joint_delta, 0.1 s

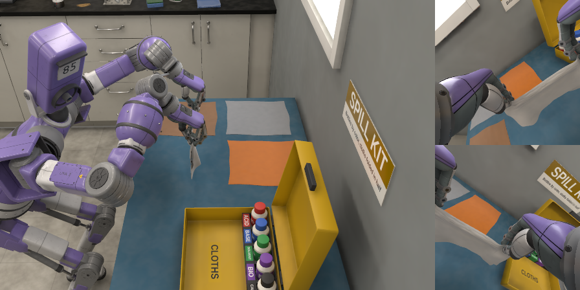R joints 140 34 -66 102 72 -103 62, 560 -95 1032, 0 0 -100, 100 -1 0, 0, tips 15 44 123, 24 55 125, 6 55 124, -10 43 56. L joints 142 34 -70 102 -107 101 -117, 561 89 1032, 0 0 -100, -100 0 0, 0, tips 14 -47 121, 23 -53 126, 3 -47 123, -12 -47 122. Torso joints 248. Base. Camera 623 -1138 1838, 1 78 -62, 100 -2 0

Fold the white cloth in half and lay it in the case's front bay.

R500501500500500500499501t502516493i498491496m499492496r500500500 L500499500500500501500500t505476486i495525488m501506497r500499500 B500472500
